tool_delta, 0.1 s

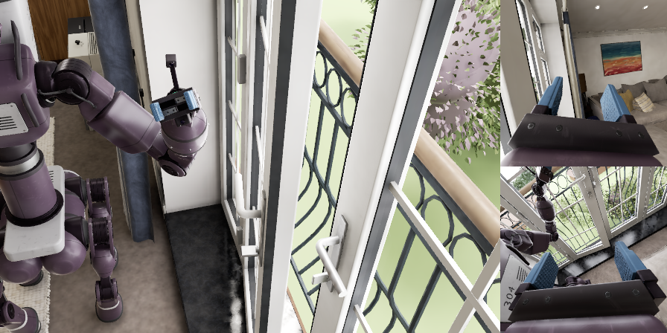R -730 684 762, 96 28 3, -4 24 -97, 94. L -150 576 852, 0 -51 -86, -94 30 -17, 64. Camera 1862, 2 66 75, 100 -2 0

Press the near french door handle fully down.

R500500500 L483502514500526483500
